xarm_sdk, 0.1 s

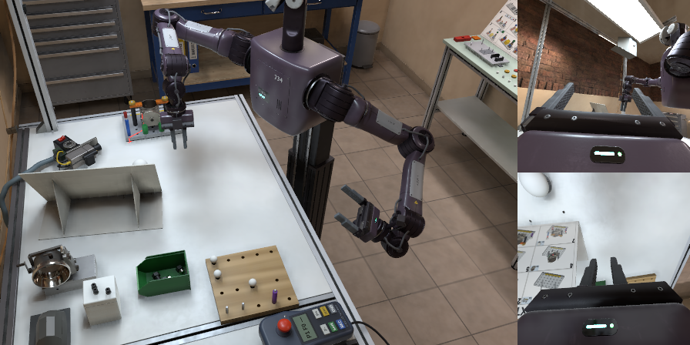R 408 -162 236, 10 19 -98, -86 52 1, 25. L 250 445 319, 45 -69 57, -84 -55 0, 110. Base. Camera 1104 1022 1282, -51 -56 -65, -76 65 3
right.set_servo_cartesian([407.7, -162.2, 236.2, 179.1, 12.5, -121.4])
right.set_gripper_position(190)
left.set_servo_cartesian([249.8, 444.7, 318.8, 0.2, -55.4, 122.9])
left.set_gripper_position(850)
base.move(0.0, 0.0, 0.0)

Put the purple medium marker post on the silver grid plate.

right.set_servo_cartesian([407.2, -165.4, 236.0, 179.1, 12.7, -121.4])
left.set_servo_cartesian([249.3, 441.3, 320.1, 0.0, -55.5, 123.1])
base.move(3.3, 11.2, 0.8)
